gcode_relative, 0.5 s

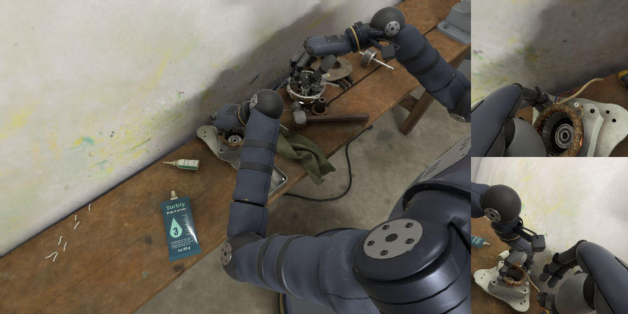R 480 -90 203, 15 48 -87, 63 62 46, 10, tips 15 34 125, 24 60 126, 7 59 126, -10 40 66, -22 39 60. L 552 76 66, 2 -2 -100, -97 -25 -1, 79, tips 15 0 125, 24 -94 125, 6 -93 125, -10 -43 56, -22 -42 51. Base. Camera 137 405 783, 41 -33 -85, -66 -75 -3

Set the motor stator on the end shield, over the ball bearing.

T1 G91 G1 X0.0 Y0.0 Z0.0 A0.0 B0.0 C0.0 S10.7
T2 G91 G1 X-0.2 Y0.5 Z-0.5 A0.0 B0.0 C0.0 S91.0
T2 M100 (thumb) -0.9 29.5 0.3
T2 M100 (index) 1.3 -17.9 -0.1
T2 M100 (middle) -0.1 -19.4 0.7
T2 M100 (ring) 0.0 1.1 2.1
T2 M100 (little) -0.2 0.5 2.0
